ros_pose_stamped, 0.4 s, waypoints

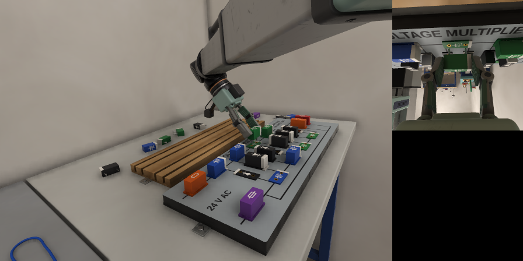R 545 -554 65, -64 0 -77, 0 -100 0, 45. Base. Camera 279 -12 256, 63 -72 -30, -77 -63 -9
pose: {position: {x: 0.5450, y: -0.5538, z: 0.0646}, orientation: {x: 0.941, y: -0.001, z: -0.339, w: 0.002}}
gripper: {position: 0.0447}
base: {forward: 0.0000, left: 0.0000, turn_left: 0.000}

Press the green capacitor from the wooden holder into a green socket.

pose: {position: {x: 0.5454, y: -0.5543, z: 0.0596}, orientation: {x: 0.940, y: 0.001, z: -0.342, w: -0.001}}
gripper: {position: 0.0298}
